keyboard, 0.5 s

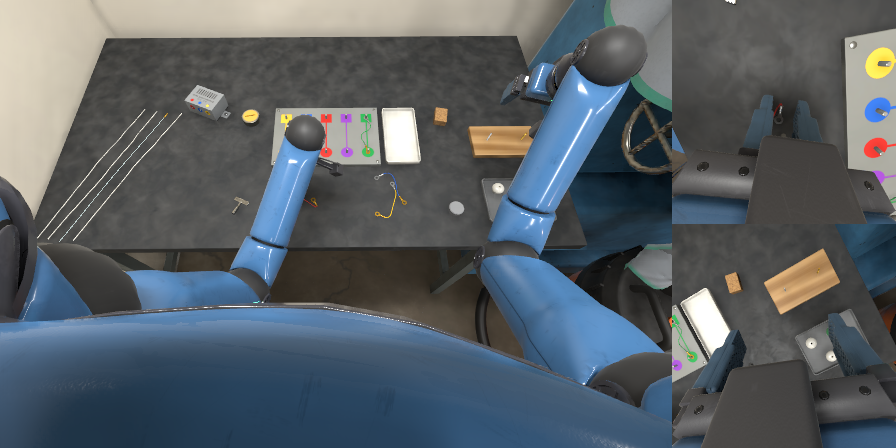R 391 497 480, 16 86 49, 95 0 -31, 94. L -113 718 424, -25 97 9, 34 0 94, 25. Camera 762, 0 92 40, 100 0 0

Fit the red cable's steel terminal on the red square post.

L> d1 f25 e1 x1
